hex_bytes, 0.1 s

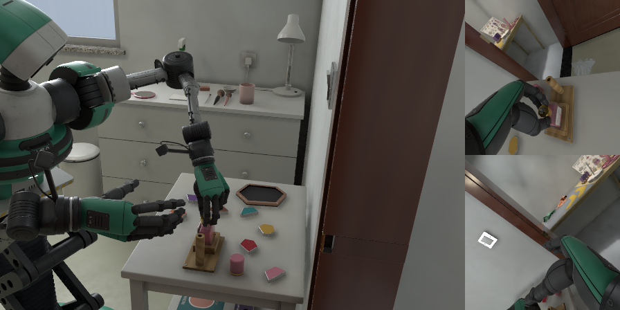R -127 407 719, 59 8 80, 80 5 -59, 96, tips 15 -12 123, 21 106 124, 4 106 125, -13 107 122, -28 104 102. L -45 615 976, 0 100 1, -43 -1 90, 19, tips 15 -29 124, 24 -64 125, 6 -64 125, -10 -42 57, -22 -42 51. Camera 708, 2 41 91, 100 -4 0

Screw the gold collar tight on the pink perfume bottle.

8008008008008008000008008008008008008008008008008008008008008008008008008008018039B3F33800800800800800800800800800800800800800800800
